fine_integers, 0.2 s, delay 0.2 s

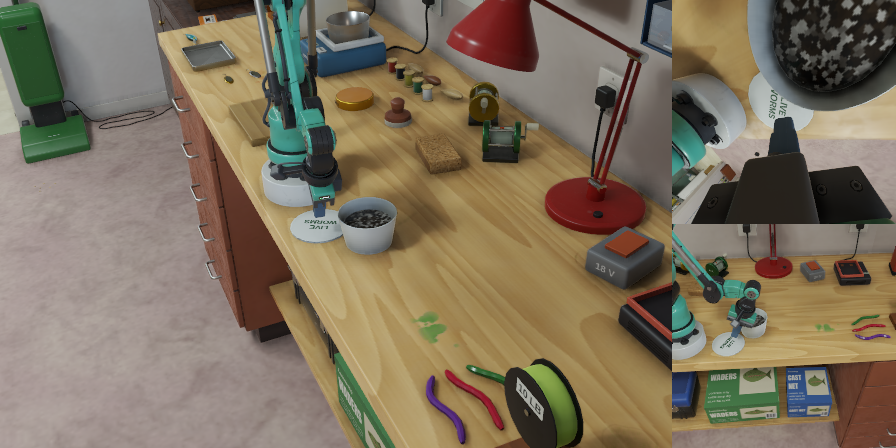R 67 -164 936, -14 36 -92, 31 -87 -38, 0. Camera 303 -1251 1632, -16 82 -55, 99 14 -7
6716,-16384,93566,-27119,-4745,1136,0

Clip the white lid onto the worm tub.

6436,-16544,90227,-26766,-4940,1110,0
